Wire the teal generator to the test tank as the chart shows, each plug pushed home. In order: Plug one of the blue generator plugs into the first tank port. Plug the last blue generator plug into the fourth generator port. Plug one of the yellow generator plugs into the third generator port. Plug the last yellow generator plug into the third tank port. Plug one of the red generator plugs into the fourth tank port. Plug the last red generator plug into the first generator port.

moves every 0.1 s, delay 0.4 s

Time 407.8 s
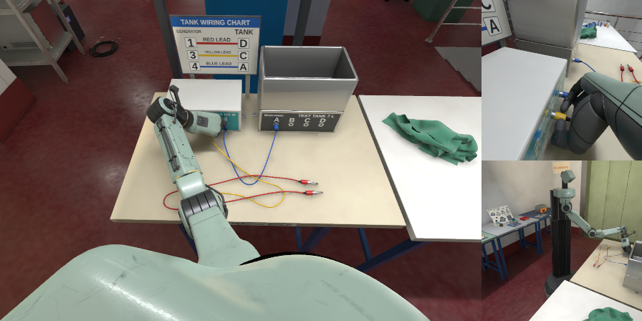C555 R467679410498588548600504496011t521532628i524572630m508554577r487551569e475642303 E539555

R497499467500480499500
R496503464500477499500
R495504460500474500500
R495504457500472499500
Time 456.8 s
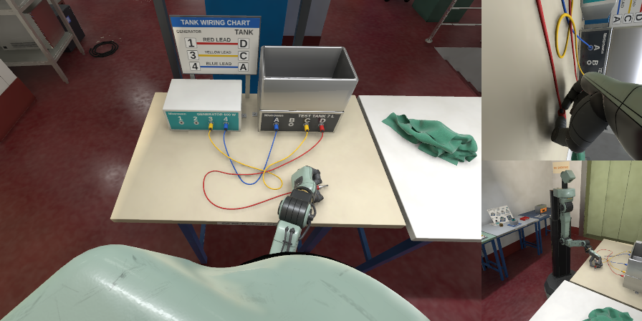C555 R564690350574564520474500597006t522539629i524575631m508553589r487548580e504672232 E539555

Rt501506497i501493497m500500499r500500499
Rt501513493i502487492m500500496r500500496
Rt503519489i504481488
Ri504482489m500500496r500500496
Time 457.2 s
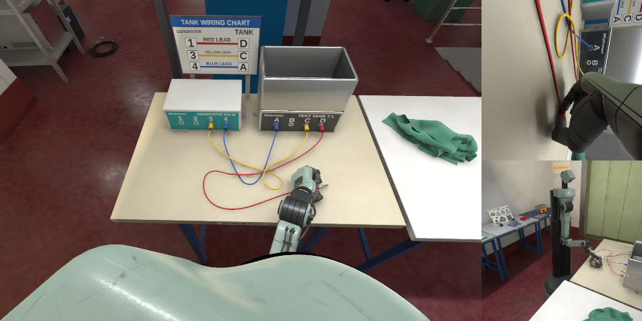C555 R564690350574564520474499597003t522540629i524572631m508553589r487548580e505672232 E539555

Rt502520490i504480489m500500496r500500497
Rm500500496r500500497
Rm500500496r500501497
R501502499t502518490i503482489m500500496r500501497
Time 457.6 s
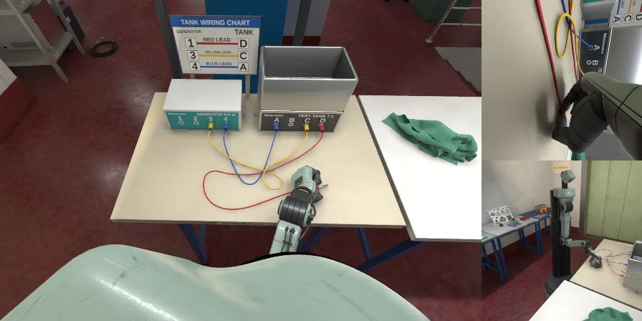C555 R564690350574564520474500597002t523541628i524571630m508553586r487548576e504672232 E539555

R501494499t502515492i503484491m500500496r500501497
R499484499499499500500t502513493i502485492m500500497r500501497
R494474502500498500500t502510495i499488493m500501497r500501497
R488471504500497500500t502506497i498492496
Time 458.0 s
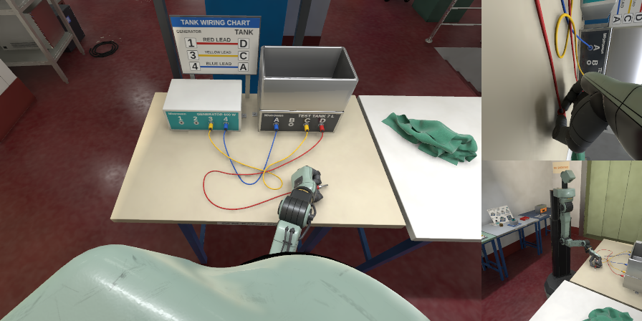C555 R564690350574564520474500597001t522542629i525571631m508553581r487549572e504672232 E539555

R478475507500493500500t501503498i497495497m500501498r500501498
R466480511499489500500t501504498i499494497r500502499
R454488516499486500500i500495497
R445495519499484500500i501494497
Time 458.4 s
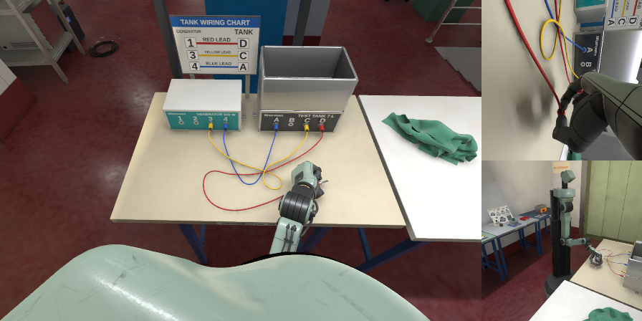C555 R562681350573564521472500596001t522542628i527571631m508553577r487550568e505672233 E539555

R440499519499482500500t501507497
R438500519499481500500t501508497i501493497
R439500520499481500500t501509496i501492496
R439500520500481500500i502491495
